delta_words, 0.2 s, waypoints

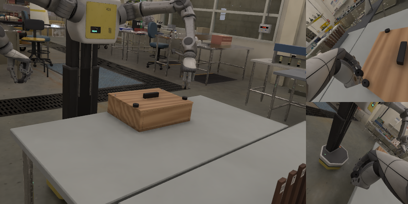R -571 342 1246, 1 100 1, 62 -2 79, 20, tips 16 32 134, 26 68 135, 6 69 135, -11 46 60. L 204 341 1440, 0 100 -2, -5 2 100, 20, tips 15 -31 134, 26 -68 136, 7 -68 135, -11 -46 60. Base. Camera 529, 3 30 95, 99 -10 0

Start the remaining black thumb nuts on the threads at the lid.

R right 19 down 1 away 7 ccw 4 close 15t498516495i499493498m500492497r500499501 L left 12 down 2 away 17 ccw 4 close 15t501485496i499508498m500506498r500500500 B500500500
